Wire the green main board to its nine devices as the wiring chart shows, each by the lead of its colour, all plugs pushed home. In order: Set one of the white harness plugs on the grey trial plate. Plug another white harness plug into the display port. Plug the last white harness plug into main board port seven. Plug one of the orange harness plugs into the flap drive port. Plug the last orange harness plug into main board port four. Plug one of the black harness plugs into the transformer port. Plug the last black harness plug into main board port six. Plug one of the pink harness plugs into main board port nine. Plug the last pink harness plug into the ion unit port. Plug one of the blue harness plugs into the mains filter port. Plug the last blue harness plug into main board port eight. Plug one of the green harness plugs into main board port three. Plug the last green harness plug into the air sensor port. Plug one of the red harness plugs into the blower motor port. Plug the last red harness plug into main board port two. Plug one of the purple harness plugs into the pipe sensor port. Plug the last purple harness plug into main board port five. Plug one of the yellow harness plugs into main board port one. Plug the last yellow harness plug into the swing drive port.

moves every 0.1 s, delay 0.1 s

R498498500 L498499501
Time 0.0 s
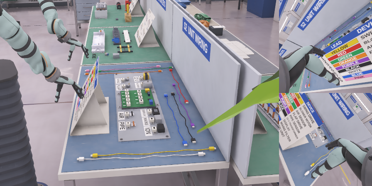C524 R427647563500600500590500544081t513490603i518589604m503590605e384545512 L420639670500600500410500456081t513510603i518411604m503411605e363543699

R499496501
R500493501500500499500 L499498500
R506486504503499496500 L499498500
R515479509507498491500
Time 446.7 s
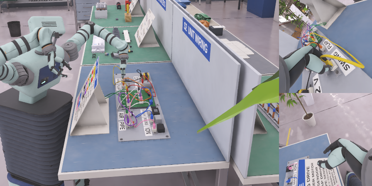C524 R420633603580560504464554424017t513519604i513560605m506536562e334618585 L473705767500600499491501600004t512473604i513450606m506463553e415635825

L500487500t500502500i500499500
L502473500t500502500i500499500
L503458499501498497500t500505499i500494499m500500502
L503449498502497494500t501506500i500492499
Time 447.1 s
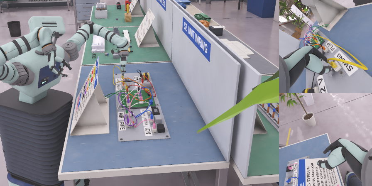C524 R420633604580560504464553424017t513519604i513560605m506536562e334618585 L474698767501600500491500600008t512476605i513448606m506463553e413635825

L501445497503495492500m500501506
L500444496503494491500m500500505
L501445495504494492500t500501500m500500505
L502446492506494492500m500500504e508499498
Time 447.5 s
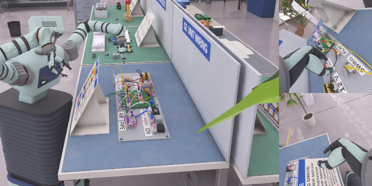C524 R419633604580560504464553424017t513519604i513560605m506536562e334618585 L475674766513599505483497598017t513481604i513441605m506463559e407633826

L503448487508495489500
L501452483510497486500
L498467483509499485500
L497482485507501487500
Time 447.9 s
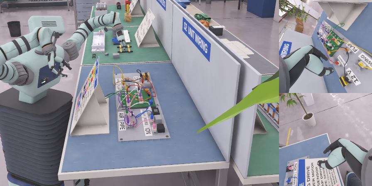C524 R420633604580560504464553424017t513519604i513560605m506536562e334618585 L477653760530594519475488596017t513481604i513440605m506463562e411632825

L497492492504501493500
hold
hold
hold
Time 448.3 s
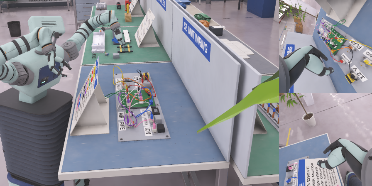C524 R420633604580560504464553424017t513519604i513560605m506536562e334618585 L476650757538590523475486596017t513481604i513440605m506463562e414631824

L499498500
hold
hold
hold
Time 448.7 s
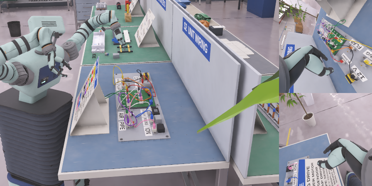C524 R420633604580560504464553424017t513519604i513560605m506536562e334618585 L476650757538590523475486596017t513481604i513440605m506463562e414631824

hold
hold
hold
hold
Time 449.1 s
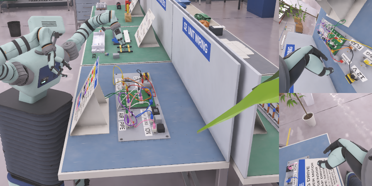C524 R420633604580560504464553424017t513519604i513560605m506536562e334618585 L476650757538590523475486596017t513481604i513440605m506463562e414631824

hold
hold
hold
hold
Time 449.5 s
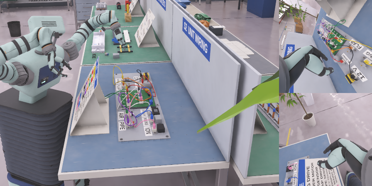C524 R420633604580560504464553424017t513519604i513560605m506536562e334618585 L476650757538590523475486596017t513481604i513440605m506463562e414631824

done
